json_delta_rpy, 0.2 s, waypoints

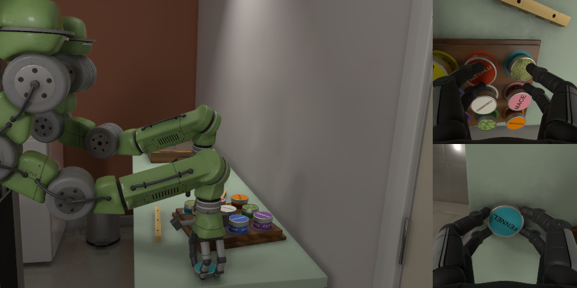R 436 -160 14, 0 0 -100, -18 98 0, 44, tips 18 -29 146, 18 31 146, -18 31 146, -18 -29 146. L 454 121 89, -3 14 -99, -20 97 14, 64, tips 18 40 147, 18 -40 146, -18 -40 146, -18 40 146. Base. Camera 274 -1037 515, 19 96 -21, 98 -19 4

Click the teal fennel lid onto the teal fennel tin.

{"right": {"position": {"x": -0.9, "y": -1.4, "z": 0.9}, "rotation": {"roll": -0.5, "pitch": 0.0, "yaw": -0.1}, "grip": 0.23, "thumb": {"thumb_x": -0.2, "thumb_y": 8.6, "thumb_z": -2.1}, "index": {"index_x": 0.0, "index_y": -13.4, "index_z": -2.8}, "middle": {"middle_x": 0.0, "middle_y": -14.0, "middle_z": -2.6}, "ring": {"ring_x": 0.0, "ring_y": 12.0, "ring_z": -2.6}}, "left": {"position": {"x": -1.3, "y": -0.4, "z": -25.1}, "rotation": {"roll": 0.3, "pitch": 0.1, "yaw": 0.0}, "thumb": {"thumb_x": 0.5, "thumb_y": 0.4, "thumb_z": 0.0}, "index": {"index_x": 0.0, "index_y": -0.7, "index_z": 0.0}, "middle": {"middle_x": 0.0, "middle_y": -0.6, "middle_z": 0.0}, "ring": {"ring_x": 0.0, "ring_y": 0.3, "ring_z": 0.0}}, "base": {"forward": -0.1, "left": -0.3, "turn_left": 0.0}}
